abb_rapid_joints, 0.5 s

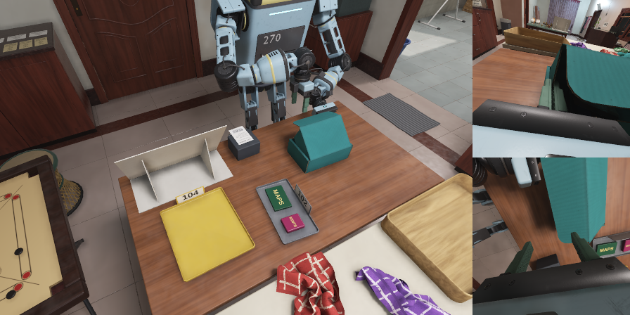R joints 77 26 -71 107 67 -102 -15, 431 -89 222, 11 1 -99, 99 -2 11, 76. L joints 37 22 -70 96 -45 -64 87, 515 78 108, 98 -2 -20, -3 -100 -3, 2. Torso joints 510. Base. Camera 1210 -723 916, -63 26 -73, 40 92 -2
T_ROB_R: MoveAbsJ [77.3,26.2,-71.0,106.5,67.1,-101.5,-15.3], vmax, fine, tool0;
T_ROB_R: g_MoveTo 75.8;
T_ROB_L: MoveAbsJ [37.1,22.3,-69.9,96.4,-45.0,-63.7,86.7], vmax, fine, tool0;
T_ROB_L: g_MoveTo 2.4;
Set_torso [510.3];
Set_base [0.0,0.0,0.0];

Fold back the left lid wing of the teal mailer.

T_ROB_R: MoveAbsJ [77.3,26.2,-71.0,106.5,67.1,-101.5,-15.4], vmax, fine, tool0;
T_ROB_L: MoveAbsJ [38.9,21.1,-66.9,100.4,-33.0,-68.1,78.5], vmax, fine, tool0;
T_ROB_L: g_MoveTo 0.0;
Set_base [0.0,-0.1,0.0];
